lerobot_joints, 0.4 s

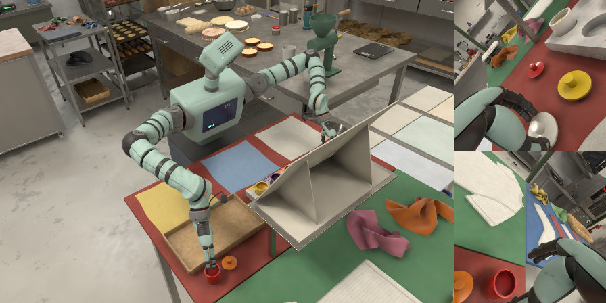R joints 115 77 -106 75 -117 68 -140, 673 -424 960, 0 0 -100, 87 -50 0, 71, tips 13 0 105, 20 83 106, 6 84 105. L joints 58 103 -53 129 78 -56 70, 484 335 868, 0 0 -100, -100 8 0, 34, tips 13 -16 105, 20 -62 105, 6 -63 105. Torso joints 153. Base. Camera 1230 -691 1828, -66 43 -62, 59 80 -7
{"right_j1.pos": 115.4, "right_j2.pos": 76.6, "right_j3.pos": -105.7, "right_j4.pos": 75.2, "right_j5.pos": -116.5, "right_j6.pos": 67.8, "right_j7.pos": -140.3, "right_grip.pos": 88, "right_thumb_x.pos": 12.9, "right_thumb_y.pos": 0.1, "right_thumb_z.pos": 105.1, "right_index_x.pos": 20.0, "right_index_y.pos": 82.7, "right_index_z.pos": 105.7, "right_middle_x.pos": 5.5, "right_middle_y.pos": 84.3, "right_middle_z.pos": 105.4, "left_j1.pos": 58.5, "left_j2.pos": 102.9, "left_j3.pos": -53.5, "left_j4.pos": 128.7, "left_j5.pos": 77.6, "left_j6.pos": -55.5, "left_j7.pos": 70.2, "left_grip.pos": 42, "left_thumb_x.pos": 12.8, "left_thumb_y.pos": -16.1, "left_thumb_z.pos": 104.6, "left_index_x.pos": 19.9, "left_index_y.pos": -62.5, "left_index_z.pos": 105.4, "left_middle_x.pos": 5.7, "left_middle_y.pos": -62.9, "left_middle_z.pos": 104.9, "t1.pos": 152.7, "forward.pos": 0.0, "left.pos": 0.0, "turn_left.pos": 0.0}

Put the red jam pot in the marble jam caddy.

{"right_j1.pos": 109.4, "right_j2.pos": 74.0, "right_j3.pos": -104.9, "right_j4.pos": 71.6, "right_j5.pos": -116.2, "right_j6.pos": 61.9, "right_j7.pos": -137.6, "right_grip.pos": 71, "right_thumb_x.pos": 12.9, "right_thumb_y.pos": 9.0, "right_thumb_z.pos": 104.9, "right_index_x.pos": 20.0, "right_index_y.pos": 75.8, "right_index_z.pos": 105.9, "right_middle_x.pos": 5.5, "right_middle_y.pos": 76.0, "right_middle_z.pos": 105.1, "left_j1.pos": 58.5, "left_j2.pos": 103.0, "left_j3.pos": -53.5, "left_j4.pos": 128.7, "left_j5.pos": 77.6, "left_j6.pos": -55.5, "left_j7.pos": 70.2, "left_grip.pos": 42, "left_thumb_x.pos": 12.9, "left_thumb_y.pos": -15.7, "left_thumb_z.pos": 104.7, "left_index_x.pos": 19.9, "left_index_y.pos": -62.4, "left_index_z.pos": 105.4, "left_middle_x.pos": 5.6, "left_middle_y.pos": -63.3, "left_middle_z.pos": 104.9, "t1.pos": 152.7, "forward.pos": 0.1, "left.pos": 0.0, "turn_left.pos": 0.0}
